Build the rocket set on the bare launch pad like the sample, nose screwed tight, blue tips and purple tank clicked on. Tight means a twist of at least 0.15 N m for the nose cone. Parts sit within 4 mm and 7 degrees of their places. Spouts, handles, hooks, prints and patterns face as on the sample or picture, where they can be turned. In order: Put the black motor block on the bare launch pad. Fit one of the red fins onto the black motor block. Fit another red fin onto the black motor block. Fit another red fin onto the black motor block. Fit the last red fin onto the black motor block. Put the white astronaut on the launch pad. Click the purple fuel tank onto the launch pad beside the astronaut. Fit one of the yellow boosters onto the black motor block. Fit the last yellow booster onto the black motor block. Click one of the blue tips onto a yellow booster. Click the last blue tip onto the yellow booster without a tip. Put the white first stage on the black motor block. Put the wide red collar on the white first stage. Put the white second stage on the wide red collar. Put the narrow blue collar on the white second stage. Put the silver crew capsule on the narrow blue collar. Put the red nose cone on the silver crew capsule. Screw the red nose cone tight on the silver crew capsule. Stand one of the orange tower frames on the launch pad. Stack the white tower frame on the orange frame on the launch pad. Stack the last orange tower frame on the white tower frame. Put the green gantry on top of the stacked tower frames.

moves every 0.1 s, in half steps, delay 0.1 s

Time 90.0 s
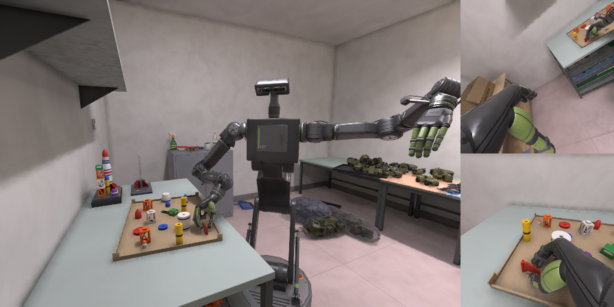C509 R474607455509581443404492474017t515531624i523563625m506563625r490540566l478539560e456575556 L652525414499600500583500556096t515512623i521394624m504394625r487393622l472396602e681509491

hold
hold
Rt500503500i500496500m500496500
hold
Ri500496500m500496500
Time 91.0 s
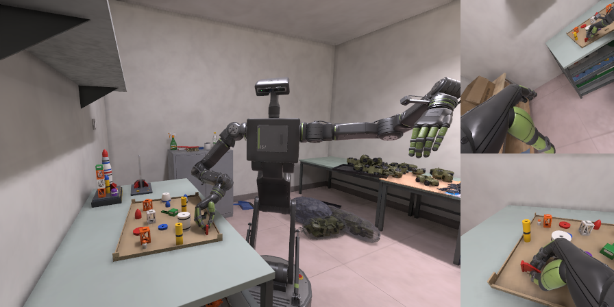C509 R474607455509581443404492474004t515536624i523555625m506556625r490540566l478539560e455574556 L652525414499600500583500556096t515512623i521394624m504394625r487393622l472396602e681509491

Rt500500501i500498500m500499500
Rt502518493i498491496m499491495r500500499l500500499
Rt505536480i496483491m498483489r500500497l501500497
Rt508545469i494477486m498476483
Rt508542471i495475485r500500497l501501497
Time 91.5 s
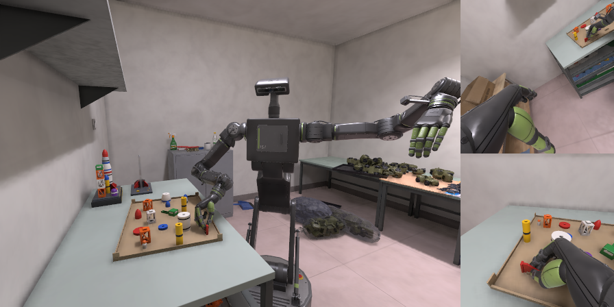C509 R473607455509581443404492474000t515541623i521553626m507554625r490540564l479539558e455574556 L652525413499600500583500556096t515512623i521394624m504394625r487393622l472396602e681509491

R500494502t507541472i495472484m497476484r500500497
R497480504l501500498
R491462502i493472485r500500497l500500498
R477442503
R462428506i492473485r500501497l500500498e465464501
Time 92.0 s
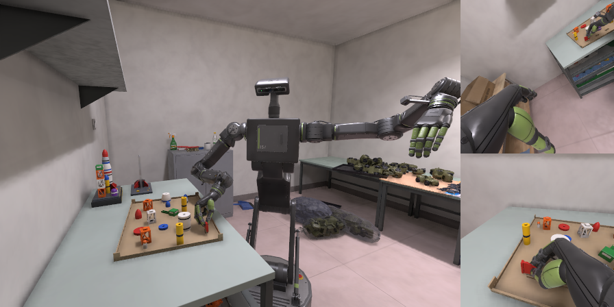C509 R473603455509581442404492474000t515541623i524553626m506553625r490540560l479540554e454573555 L652525414499600500583500556096t515512623i521394624m504394625r487393622l472396602e681509491

R441424508e454452507
R427430509r500501498l500501498e452446517
R414446509498502500500e455444530
R406466511e459440539
R397486514r499501499l500501499
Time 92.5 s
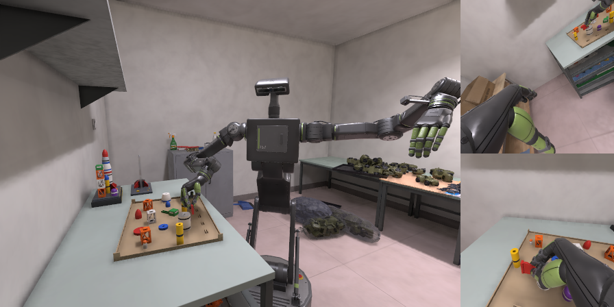C509 R456584457509581442404492474000t515541623i524553626m506553625r490541557l478541552e442560559 L652525414499600500583500556096t515512623i521394624m504394625r487393622l472396602e681509491

R391496512500502500500
R391502512
R393504513500502500500
R400504512
R414502511e487464514
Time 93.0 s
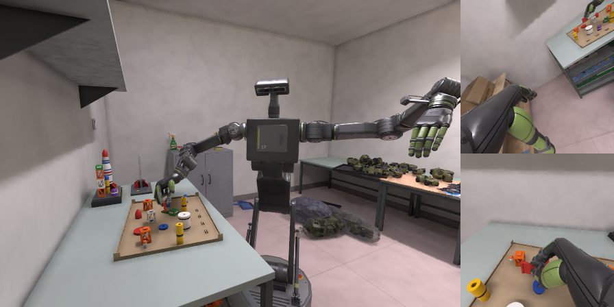C509 R424584460508581442403492476000t515541623i524553626m506553625r490542556l478542551e434544571 L652525414499600500583500556096t515512623i521394624m504394625r487393622l472396602e681509491

R439502508
R464500507500502500500
R485498505
hold
hold
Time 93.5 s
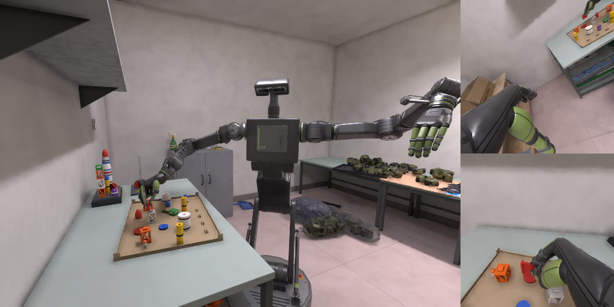C509 R412584462508581442403493476000t515541623i524553626m506553625r490542556l478542551e433540572 L652525414499600500583500556096t515512623i521394624m504394625r487393622l472396602e681509491

hold
hold
R502498500
hold
R502498500
Ri492472483r500501500
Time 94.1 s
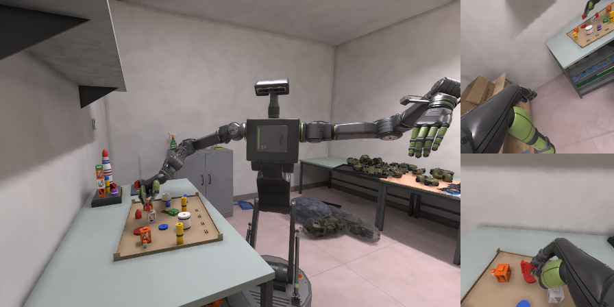C509 R413584461508581442403492477000t515541623i524553626m506553625r490542556l478542551e433540572 L652525414499600500583500556096t515512623i521394624m504394625r487393622l472396602e681509491

hold
hold
B500499496
B499498486
B497495472
B496493459
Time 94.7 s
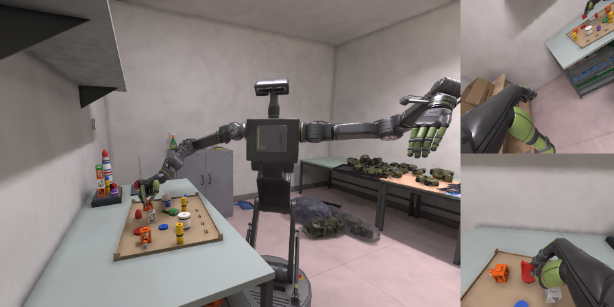C509 R410584466506581442402492479000t515541623i524552626m506553625r490543556l478542551e433541578 L648525411499600500585500553096t515512623i521394624m504394625r487393622l472396602e677509487

R497500505 B495491449
B494490441
B493489434
B492488429
B492487426
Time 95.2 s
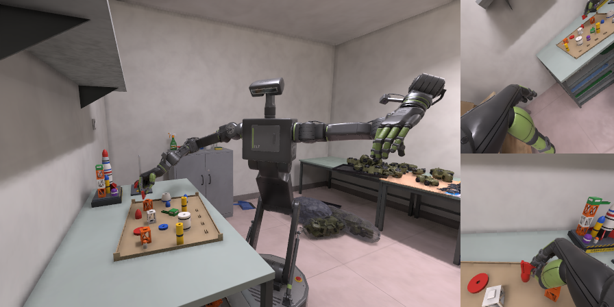C509 R390584507493581442400492501000t515541623i524552626m506553625r490543556l478542551e438540613 L610525401499600501594500533096t515512623i521394624m504394625r487393622l472396602e654509467

B492487426
B492488429
B493489434
B494490441
B495492450
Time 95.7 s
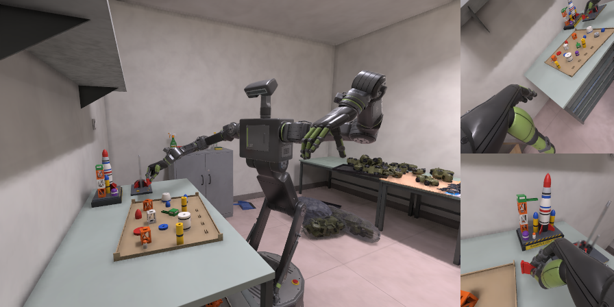C509 R378584562478581446404493528000t515541623i524552626m506553625r490543556l478542551e453540650 L562525401500600501600500507096t515512623i521394624m504394625r487393622l472396602e623509452

B496493461
B497495473
B499498485
hold
hold
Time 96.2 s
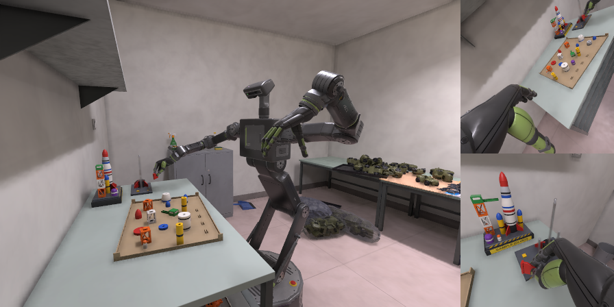C509 R378584585472581448408493538000t515541623i524552626m506553625r490543556l478542551e460541662 L542525405500600501600500495096t515512623i521394624m504394625r487393622l472396602e612509449

hold
hold
hold
hold
hold
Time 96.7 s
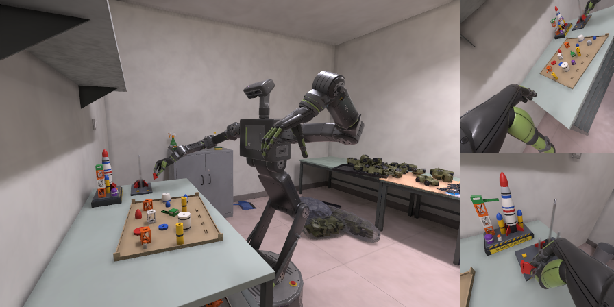C509 R378584584472581449408492538000t515541623i524552626m506553625r490543556l478542551e460541661 L543525404500600501600500496096t515512623i521394624m504394625r487393622l472396602e612509449

hold
R494498509
R484500519500502502500
R469500532500504502500t507541473i492472483
R456502544502504502500
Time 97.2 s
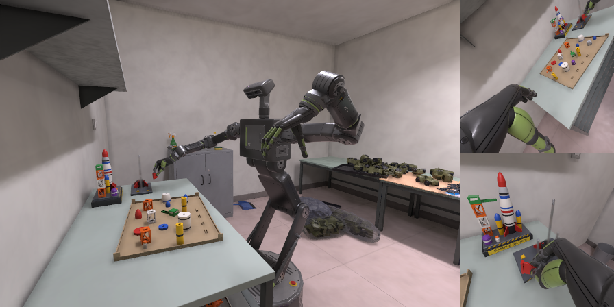C509 R376584586471581449408492539000t515541623i524552626m506553625r490543556l478542551e460540662 L543525404500600501600500496096t515512623i521394624m504394625r487393622l472396602e612509449

R444502554501506504500
R436504562501506504500
R436508564501506504500
R438512563501508504500
R444514556501508504500
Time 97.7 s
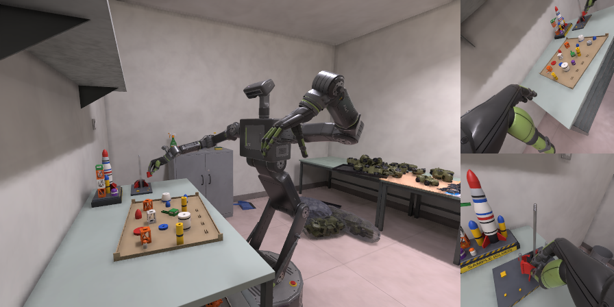C509 R359586603466580452411489544000t515541623i524552626m506553625r490543556l478542551e459541660 L542525404500600501600500496096t515512623i521394624m504394625r487393622l472396602e612509449

R454512546501506504500
R467510532
R480508520
R492502511
R499498504500502502500
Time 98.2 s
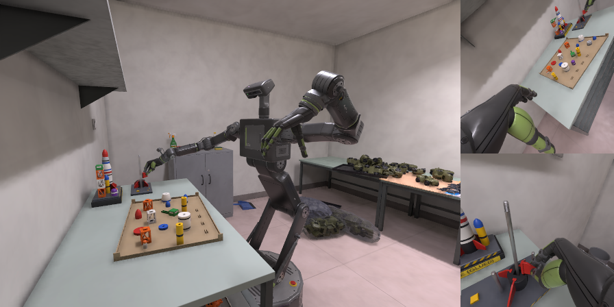C509 R349590612463580453413487547000t515541623i524552626m506553625r490543556l478542551e457543656 L542525404500600501600500496096t515512623i521394624m504394625r487393622l472396602e612509449

hold
hold
hold
R502502500
R502506500498498500500
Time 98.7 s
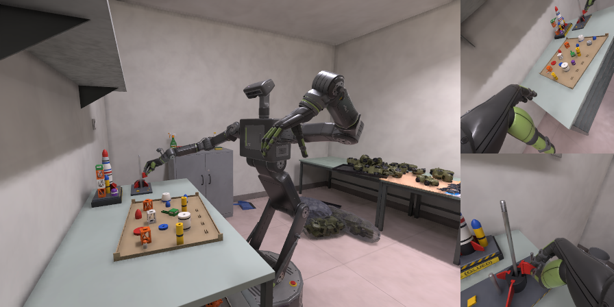C509 R348590613462580453413486548000t515541623i524552626m506553625r490543556l478542551e457544656 L542525404500600501600500496096t515512623i521394624m504394625r487393622l472396602e612509449

R502510502
R500510502
R502510500
R502508500
R502506502
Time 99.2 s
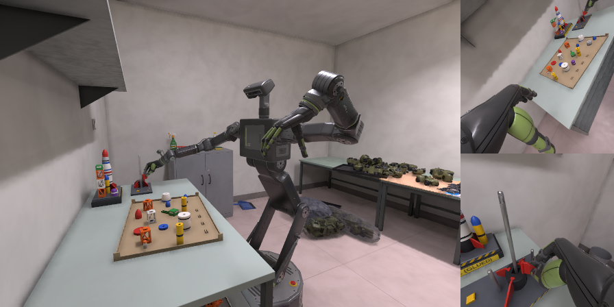C509 R348593613462579452413487547000t515541623i524552626m506553625r490543556l478542551e457545655 L542525404500600501600500496096t515512623i521394624m504394625r487393622l472396602e612509449

R502502502
hold
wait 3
Rt506541474i492471483m498477485
hold
hold
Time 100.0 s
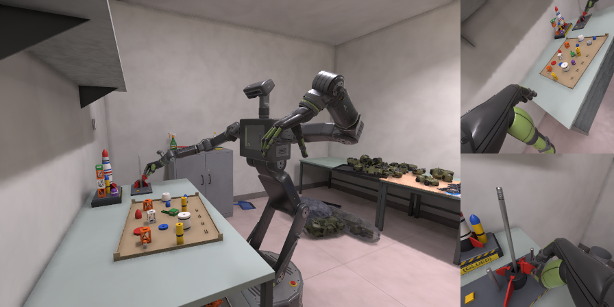C509 R348594613462579452413487547000t515541623i524552626m506553625r490543556l478542551e457546655 L542525404500600501600500496096t515512623i521394624m504394625r487393622l472396602e612509449

R502504502
R502510502
R502520502
R502528500
R502528500
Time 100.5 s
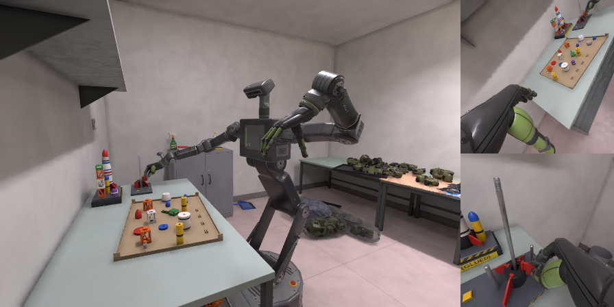C509 R348598613462579452413487547000t515541623i523552626m506553625r490543556l478542551e457548653 L542525404500600501600500496096t515512623i521394624m504394625r487393622l472396602e612509449

R502522502
R502514502
hold
R502500502
hold
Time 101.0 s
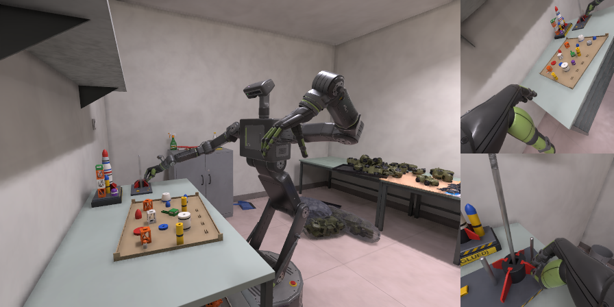C509 R348602613462579452413487547000t515541623i523552626m506553625r490543556l478542551e457550652 L542525404500600501600500496096t515512623i521394624m504394625r487393622l472396602e612509449

hold
hold
R502496502500498500500t505537478i493473484m498479487
Rt502519492i497487494m499490494
Rt500499500i500501500m500501500
Rt500498500i500503500m500503500e496494501
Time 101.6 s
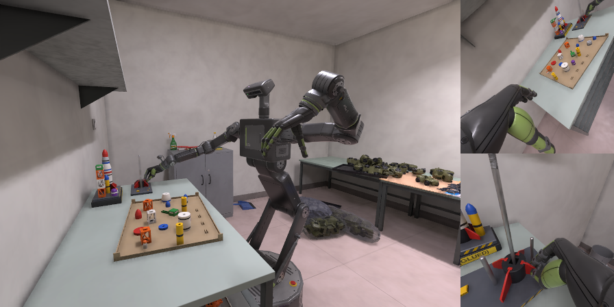C509 R348602613463579452412487546000t515539623i524552626m506553625r490543556l478542551e457550652 L542525404500600501600500496096t515512623i521394624m504394625r487393622l472396602e612509449

Rt500497500i500504500m500504500
Rt500494500i500509499m500507499r500498502l500499501
Rt500493501i500507500r500499504l501498505
Rt500497501m500503500l500499504
Ri500501500r500499506l500499503
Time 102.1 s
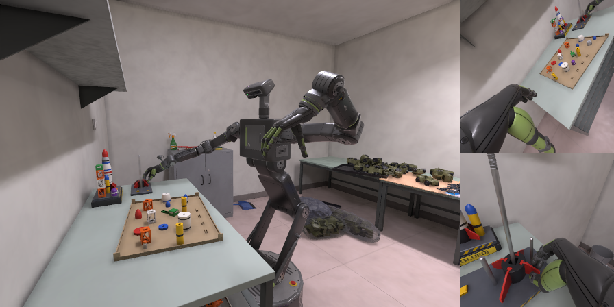C509 R348602613463579452412487546014t515532624i524562625m506561625r490541559l478540554e457549652 L542525404500600501600500496096t515512623i521394624m504394625r487393622l472396602e612509449

Rl500500502
R502492500t500492500i500507500m500508500r500499505
R502478500r500500502l501500502
R502456500r500500502
R502432500i500502500l501500502
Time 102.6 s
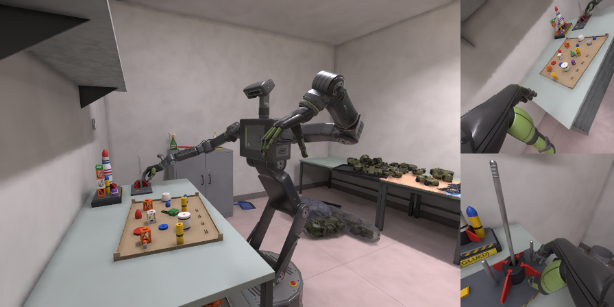C509 R348597613463579452412487546029t515525625i524568626m506569625r490540566l478540557e457547654 L542525404500600501600500496096t515512623i521394624m504394625r487393622l472396602e612509449

R502412498
R503398495500500498500l500500502
R506392491503498496500
R507388487505496497500
R509388486505494497500
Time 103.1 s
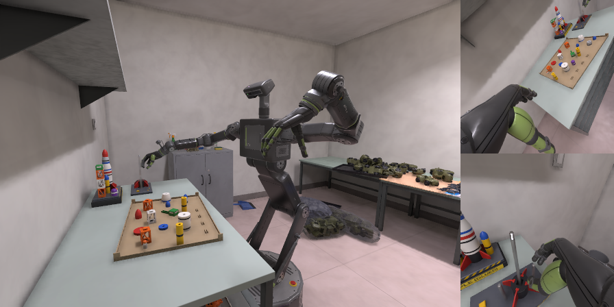C509 R349573611464581453412487546030t515524624i524569626m506569625r490540566l478539560e456537659 L542525404500600501600500496096t515512623i521394624m504394625r487393622l472396602e612509449

R509390484505494497500
R513400476509494498500
R517412465511490494500e478486477
R523434450516486493500
R528466434520482492500
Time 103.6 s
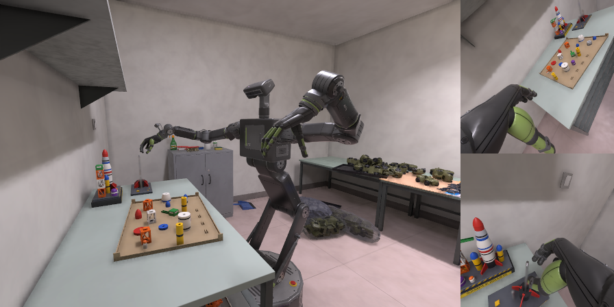C509 R354546602472587459408488536030t515524624i524569626m506569625r490540566l478539560e451529655 L542525404500600501600500495096t515512623i521394624m504394625r487393622l472396602e612509449

R534500421525480489500
R538524416529480490500
R538540414530478492500
R538548412528478491500
R540552412528480491500
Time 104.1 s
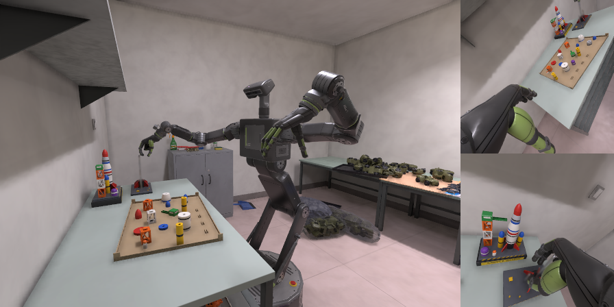C509 R364553580487597480402490514030t515524624i524569626m506569625r490540566l478539560e444535640 L542525404500600501600500496096t515512623i521394624m504394625r487393622l472396602e612509449

R540552412530480494500
R540550412531478496500
R540552412531478496500e485512425
R541552410529480496500
R542552413529480498500
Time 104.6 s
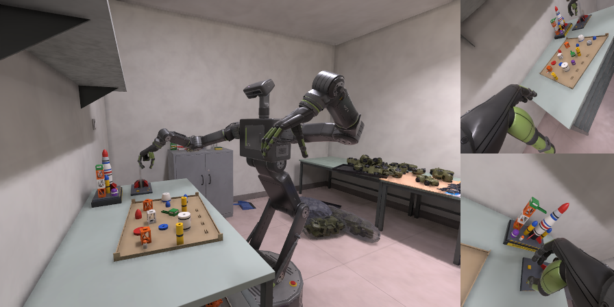C509 R374567558493600505400494494030t515524624i524569626m506569625r490540566l478539560e440539624 L543525404500600501600500496096t515512623i521394624m504394625r487393622l472396602e612509449

R542554413531480500500
R542552415530482502500
R539550418528482504500
R535546428526484503500
R528534444520488502500
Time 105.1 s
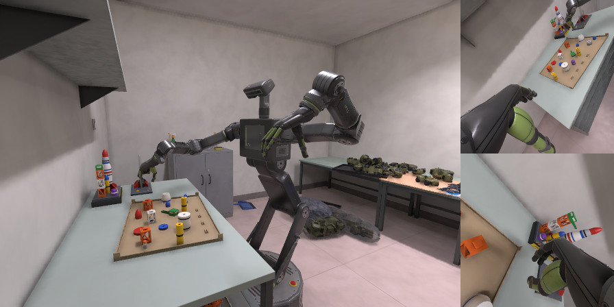C509 R384582535490594532403498475030t515524624i524569626m506569625r490540566l478539560e440543600 L543525404500600501600500496096t515512623i521394624m504394625r487393622l472396602e612509449

R520522463512492502500
R512512482506494501500
hold
R502500502500500500500
hold
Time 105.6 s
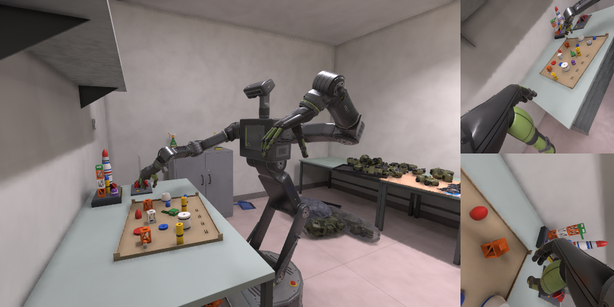C509 R388586527487591540405499470030t515524624i524569626m506569625r490540566l478539560e443545589 L543525404500600501600500496096t515512623i521394624m504394625r487393622l472396602e612509449

hold
B502502504
B507507515
B514513530
B521520545
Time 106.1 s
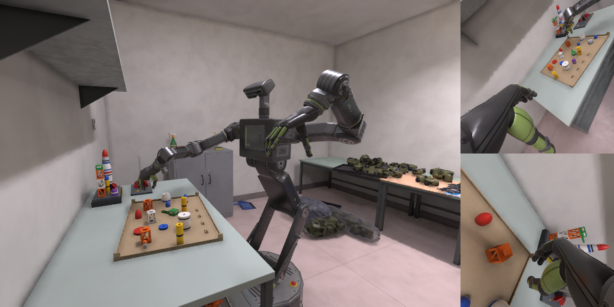C509 R389586520486591539406499467030t515524624i524569626m506569625r490540566l478539560e442545585 L547524402500600500600500499096t515512623i521394624m504394625r487393622l472396602e614509448

B526526557
B528530564
B529531568
B529530567
B527528562
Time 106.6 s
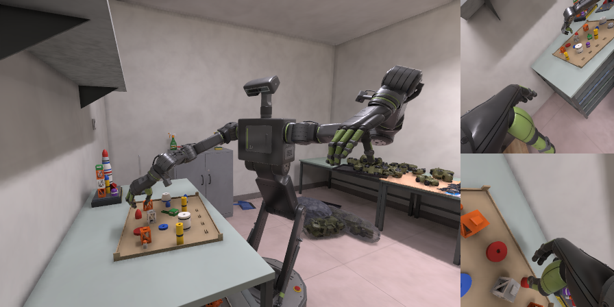C509 R404587461477591535416500446030t515524624i524569626m506569625r490540566l478539560e441544540 L585525382500600501598500522096t515512623i521394624m504394625r487393622l472396602e638509444

B523524552
B518518540
B512511526
B505504511
hold
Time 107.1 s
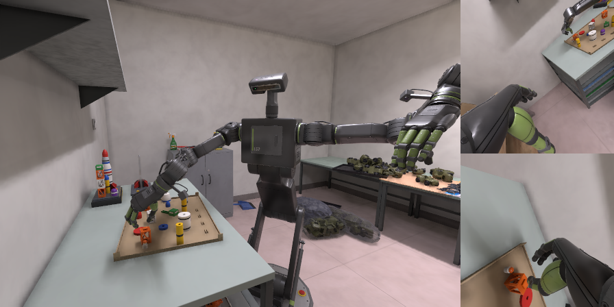C509 R422586424471591531425499433030t515524624i524569626m506569625r490540566l478539560e446545504 L614525375499600501593501537096t515512623i521394624m504394625r487393622l472396602e658509446

hold
hold
hold
hold
hold
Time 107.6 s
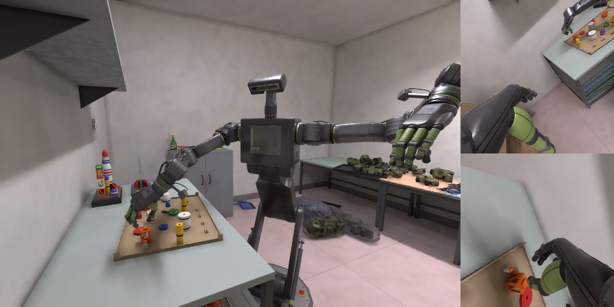C509 R422586425472591531425499433030t515524624i524569626m506569625r490540566l478539560e447545503 L613525376499600501593500537096t515512623i521394624m504394625r487393622l472396602e658509445

hold
hold
hold
R501510504
R502522502
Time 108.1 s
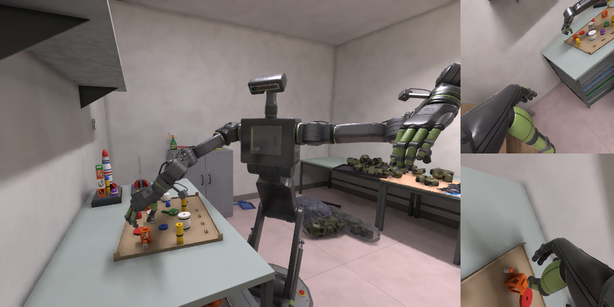C509 R422587425472591531425499434030t515524624i524569626m506569625r490540566l478539560e447545503 L613525376499600500593500537096t515512623i521394624m504394625r487393622l472396602e658509445

R501532504
R501536506
R503534507
R503526507
R501514504
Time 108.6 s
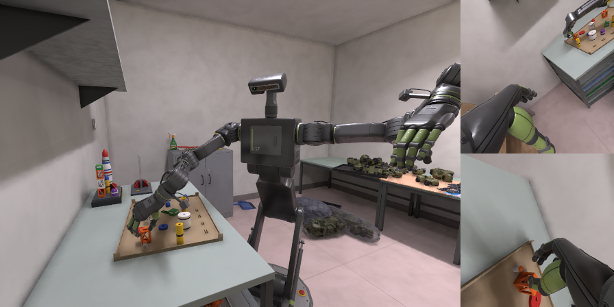C509 R422596425472591531425499434030t515524624i524569626m506569625r490540566l478539560e448548504 L613525376499600501593500537096t515512623i521394624m504394625r487393622l472396602e658509445

hold
hold
hold
R499504504
R499510504
R500524502
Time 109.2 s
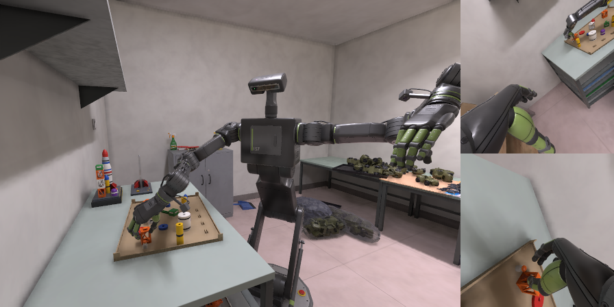C509 R422598426472591531425499434030t515524624i524569626m506569625r490540566l478539560e449550504 L613525376499600501593500537096t515512623i521394624m504394625r487393622l472396602e658509445

R500534502
R500536502
R500534502
R500522502
R500510502
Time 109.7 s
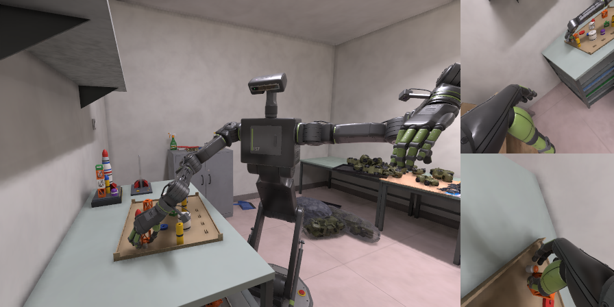C509 R422607426472591531425500434030t515524624i524569626m506569625r490540566l478539560e451553504 L613525376499600501593500537096t515512623i521394624m504394625r487393622l472396602e658509445

hold
hold
hold
R500498502500498500500t500506500i500495500m500496500
hold
Rt500505500i500494500m500496500
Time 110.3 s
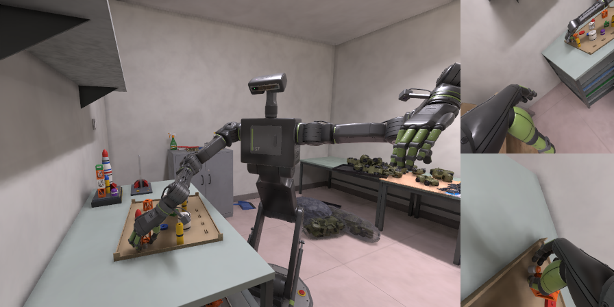C509 R422608425471591531426499433023t515528625i524565626m506566625r490540566l478539560e452553504 L613525376499600501593500537096t515512623i521394624m504394625r487393622l472396602e658509445

Rt500505500i500494500m500495500
Rt500504500i500494500
Rt500505500i500494500m500495500
Rt500505500i500494500m500495500
Rt500500499i500499499m500495500
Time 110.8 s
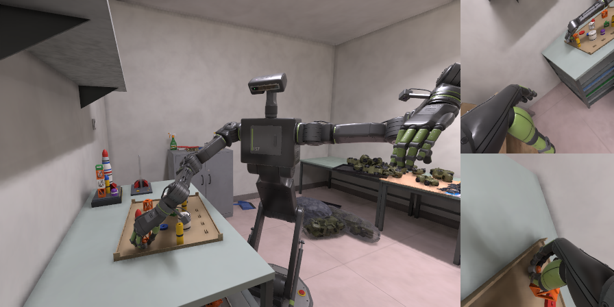C509 R422608425471591531426499433011t515533625i524559626m506560625r490540566l478539560e452553504 L613525376499600501593500537096t515512623i521394624m504394625r487393622l472396602e658509445

Rt500499499m500495500
Rt501507498i499495498m500499499r500500499
Rt501514497i499492499m500499499r500500497l501500498
Rt501515496m500498498
Rt502513497i498493498m500496498r500500497l501500497
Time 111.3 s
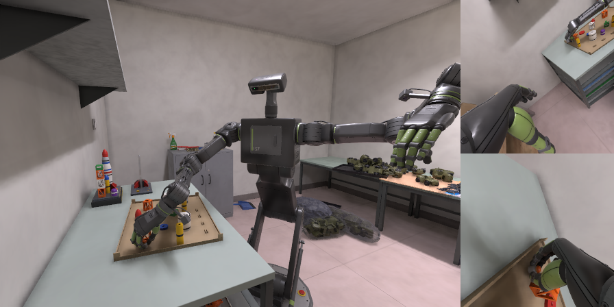C509 R422608425471591531426499433008t514535624i525557626m506559625r490540564l479540558e452553504 L613525376499600501593500537096t515512623i521394624m504394625r487393622l472396602e658509445

Rt503513496i498492496m500494497r500500497
R499498504i498491496r500500497l500500498
R499486504t503514496i498491497r500500497l500500498
R499468504r500500497l500500498
R497444504r500501497l500501498
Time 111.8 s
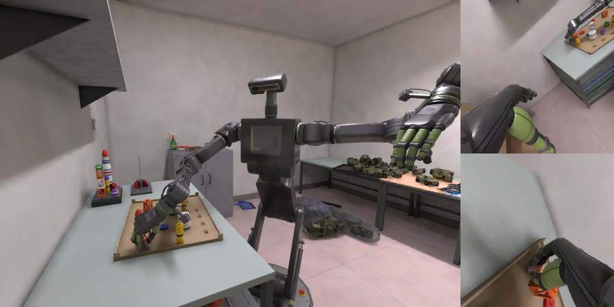C509 R422606426471591531426499433008t514535624i525557626m507558625r490540560l479540555e451553504 L613525376499600501593500537096t515512623i521394624m504394625r487393622l472396602e658509445

R494426507t503514495i498490496l500501498e477470503
R486418520t504515495r500501498l500501498e469466514
R474422536500502500500m499494497r500501498l500501498e464472525
R459442553e459480543
R447464569500504498500r500501499l500501499e455486558
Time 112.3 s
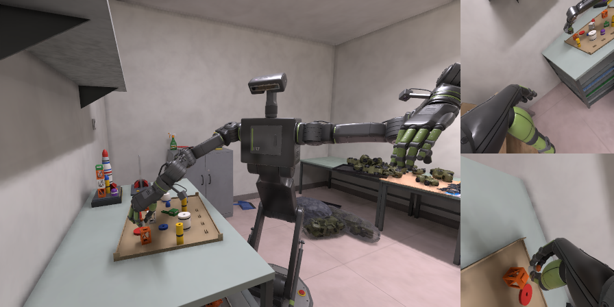C509 R418587431471591530425499433007t514535624i525557626m506558625r490541557l478541552e444546508 L613525376499600501593500537096t515512623i521394624m504394625r487393622l472396602e658509445

R439486579500504498500
R434502584500504500500
R433512586500504500500i497489496m500495498r499501500
R436518585500504500500
R441518578500504500500
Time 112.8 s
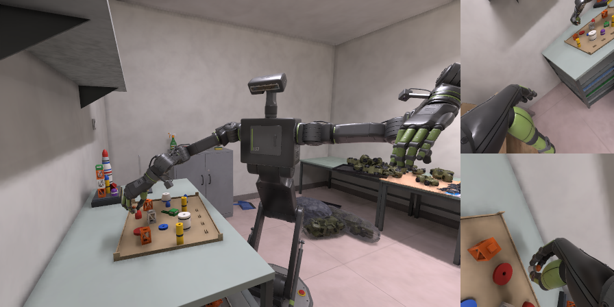C509 R401586453473591531423499436007t514535624i525557626m506557624r490542556l478542551e433545529 L613525376499600500593500537096t515512623i521394624m504394625r487393622l472396602e658509445

R448514567500504500500
R461508549
R477506532
R489502516
hold
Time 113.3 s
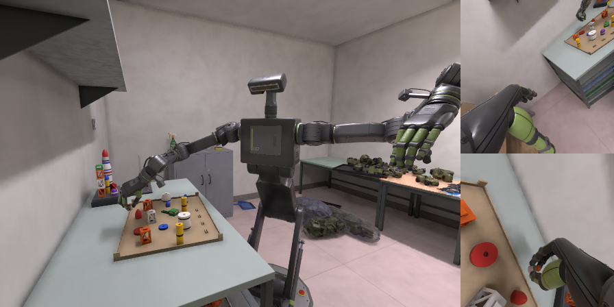C509 R390589467473591532422499437007t514535624i525556626m506557624r490543556l478542551e429543544 L613525376499600501593500537096t515512623i521394624m504394625r487393622l472396602e658509445

hold
Rt505515495i496488496m500496499
B500500499
B499498492
B497494477
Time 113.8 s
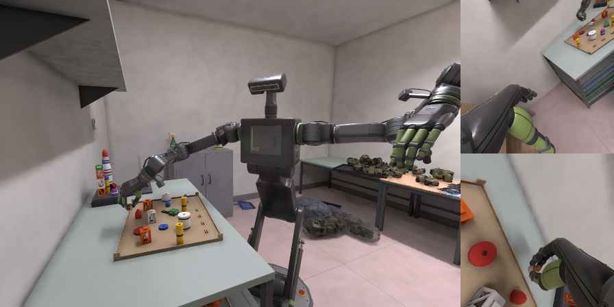C509 R390589468473591532421499438007t515535624i525557626m506557625r490543556l478542551e429543545 L612525375499600501593500536096t515512623i521394624m504394625r487393622l472396602e657509445

B495490461
B494487449
B492485440
B491484433
B491484432
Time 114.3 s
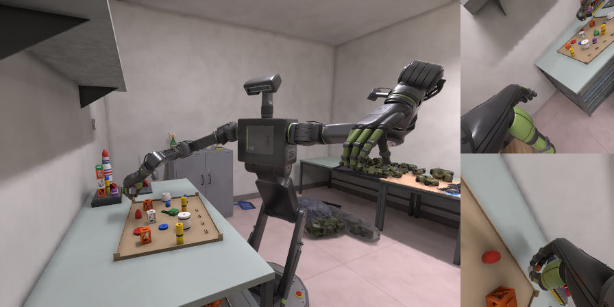C509 R376590510481591537410499455007t515535624i525557626m506557625r490543556l478542551e430543577 L574525375500600501599500516096t515512623i521394624m504394625r487393622l472396602e633509433

B492484435
B493486442
B494489453
B495492467
B498495482
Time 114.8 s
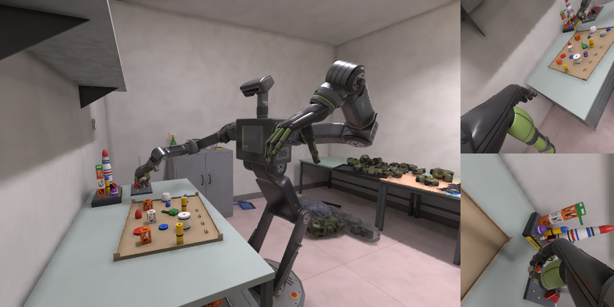C509 R371590552488591540404499473007t515535624i525557626m506557625r490543556l478542551e436543605 L539525381500600501600500497096t515512623i521394624m504394625r487393622l472396602e610509427

hold
hold
hold
hold
hold
